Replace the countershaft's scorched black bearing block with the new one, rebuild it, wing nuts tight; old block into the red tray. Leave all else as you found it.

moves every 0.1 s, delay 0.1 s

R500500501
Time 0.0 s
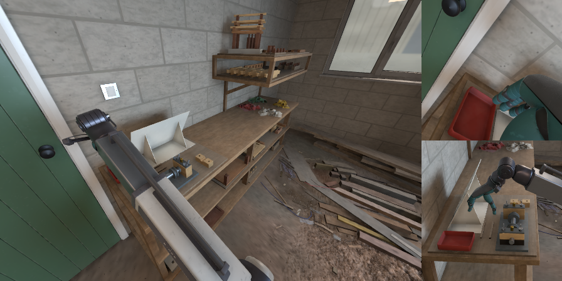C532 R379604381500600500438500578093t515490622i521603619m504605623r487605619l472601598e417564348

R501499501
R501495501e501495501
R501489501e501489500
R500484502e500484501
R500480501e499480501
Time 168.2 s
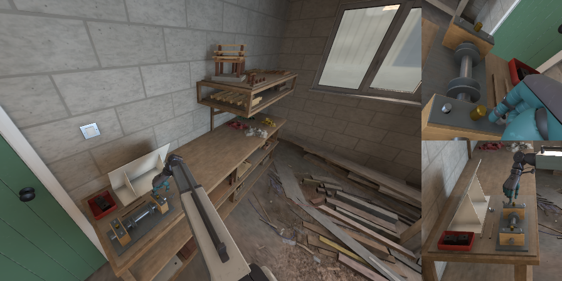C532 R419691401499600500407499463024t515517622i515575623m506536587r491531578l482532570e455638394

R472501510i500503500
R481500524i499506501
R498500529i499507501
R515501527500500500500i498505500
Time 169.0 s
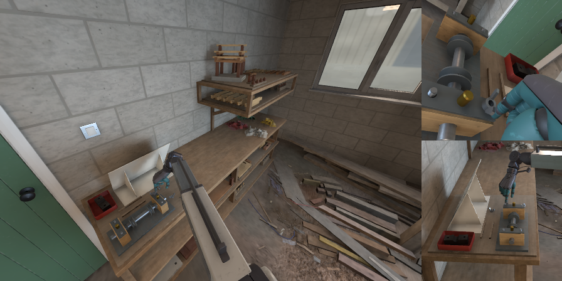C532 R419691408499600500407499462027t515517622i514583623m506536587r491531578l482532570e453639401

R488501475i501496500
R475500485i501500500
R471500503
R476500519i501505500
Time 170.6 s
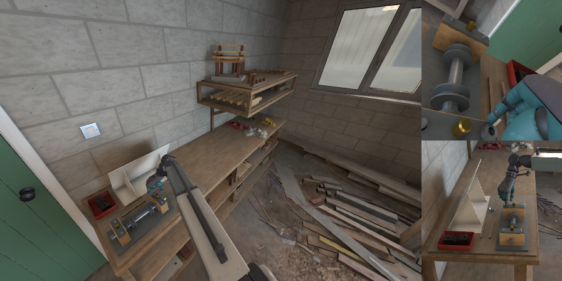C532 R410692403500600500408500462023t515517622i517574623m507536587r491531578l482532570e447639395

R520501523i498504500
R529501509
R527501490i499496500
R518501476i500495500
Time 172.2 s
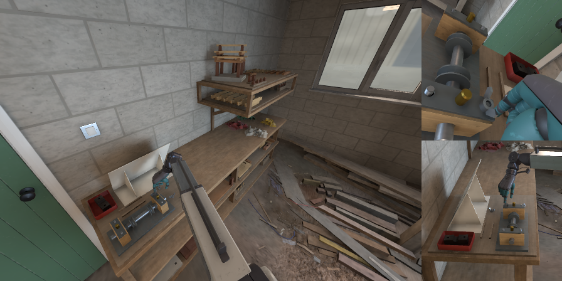C532 R418692410499600500407499462030t515517622i513587622m507536587r491531578l482532570e452640402

Ri503487501
Ri503484501
Ri504483501
Ri504482500
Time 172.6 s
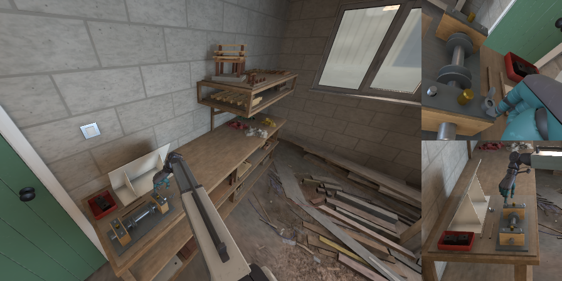C532 R418692409499600500407499463030t515516622i513587622m507536587r491531578l482532570e454639401

Ri504481500
Ri505480500
Ri505481500
Ri505481500
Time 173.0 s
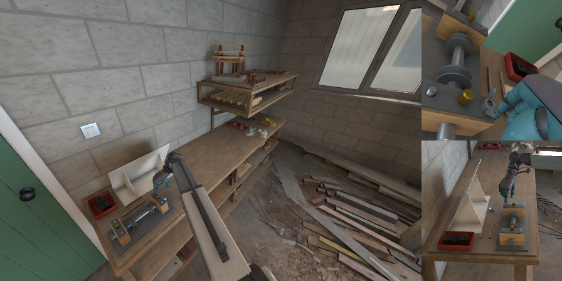C532 R418692409499600500407499463028t515517622i514583622m507536587r491531578l482532570e454639401

Ri504480499
hold
Ri504481499
hold
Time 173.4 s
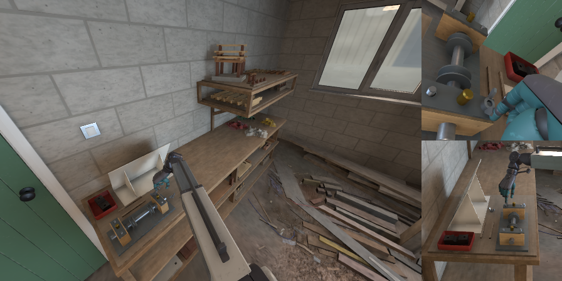C532 R418692410499600500407499463025t515517622i514579623m507536587r491531578l482532570e453639401

R501500500
R495499503
R493494503
R495485502i500502500
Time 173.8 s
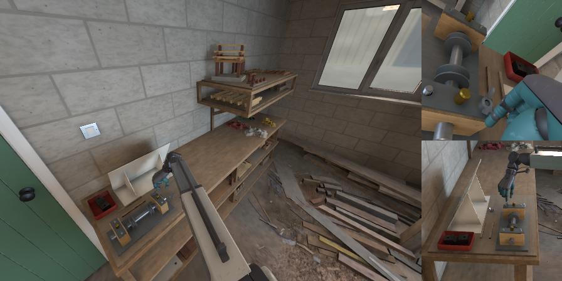C532 R416692410499600500407499463018t515517622i518564622m506536587r491531578l482532570e452639402

R501480501i498513501
R509482502500499500500i497514501
R520492504500498500500i498510501
R531507506500498500500
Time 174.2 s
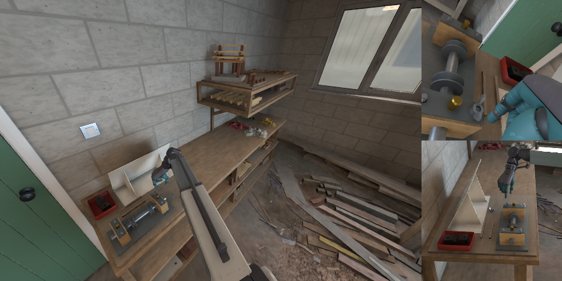C532 R418685411499600500408499461024t515517622i516576623m506536587r491531578l482532570e452634403

R538520507500497500500
R540525508500497500500
R541527508500497500500
R541527508500497499500
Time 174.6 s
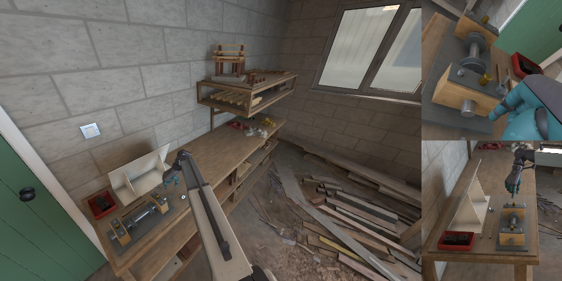C532 R434693414499600500409499458025t515517622i515578623m506536587r491531578l482532570e464639405

R540527507500497499500
R538525507500497499500
R532522506
R525517505500498499500
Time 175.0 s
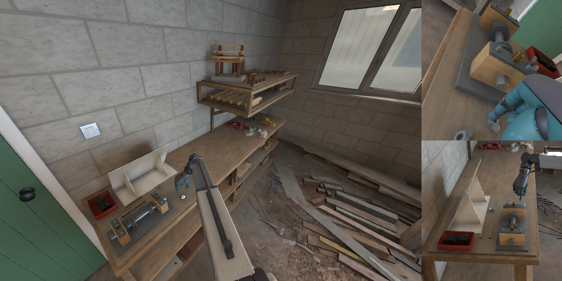C532 R450704416499600500411499454025t515517622i515578623m506536587r491531578l482532570e478648409

R516511503
R507504501
hold
hold
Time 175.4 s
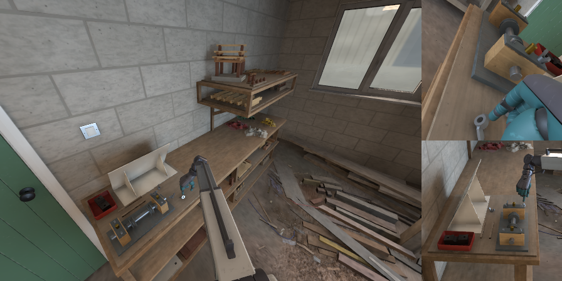C532 R456708417499600500412499453025t515517622i515578623m506536587r491531578l482532570e484652410

hold
hold
hold
R499500501
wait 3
R500506500
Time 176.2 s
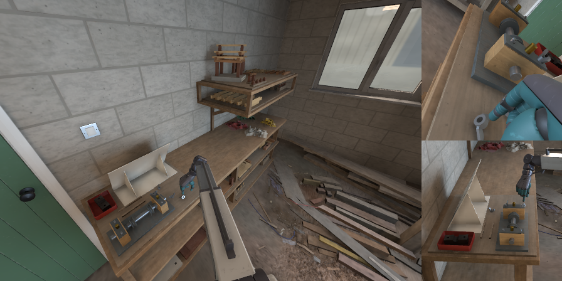C532 R456708417500600500412500453025t515517622i515578623m506536587r491531578l482532570e483652410

R500511499499499500500
R499512500
R500510500
R501506498
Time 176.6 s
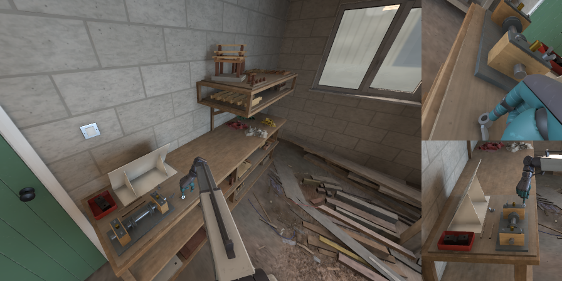C532 R455711417500600499412499452025t515517622i515578623m506536587r491531578l482532570e483655411

R503504496
R503505495
R504504495i500499499
R504503495i500499499
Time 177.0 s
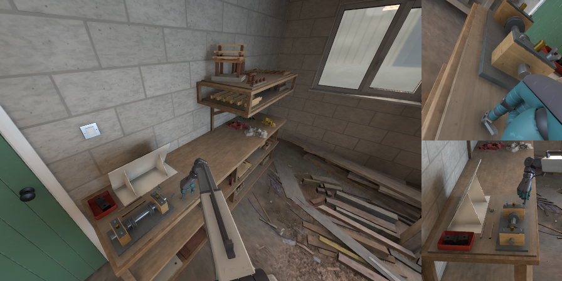C532 R456712416499600499412499452026t515517622i515579623m506536587r491531578l482532570e484657409

R503504495
R503505495i501497500
R503506495
R503508495i502496501
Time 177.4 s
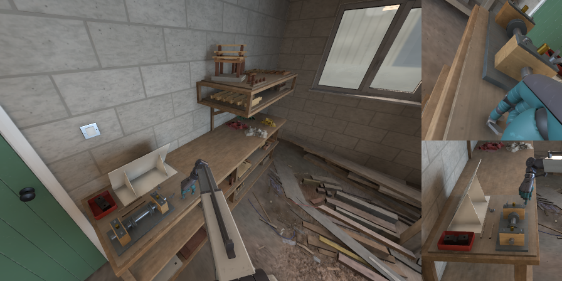C532 R458712413498600499412498452027t515517622i514581622m507536587r491531578l482532570e486657407

R503509497
R502510498i501495500
R501506497i500499500
R502501495i499501500
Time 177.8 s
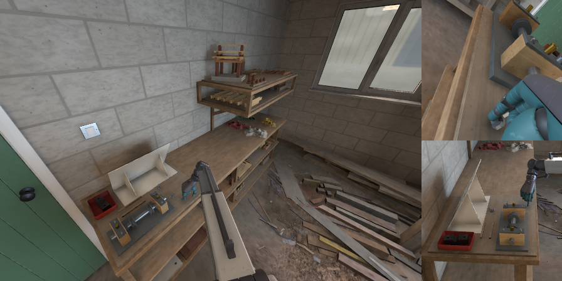C532 R459715411499600499412499452025t515517622i516577623m506536587r491531578l482532570e487659405

R503497494i499502500
R503491496
R502487498
R501485499
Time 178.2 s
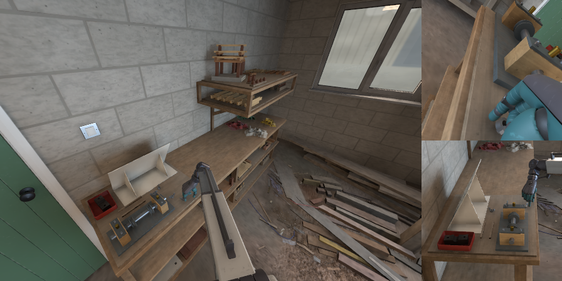C532 R460714409499600499412499452025t515517622i515578623m507536587r491531578l482532570e488658403

R500485500
R500490500
hold
hold
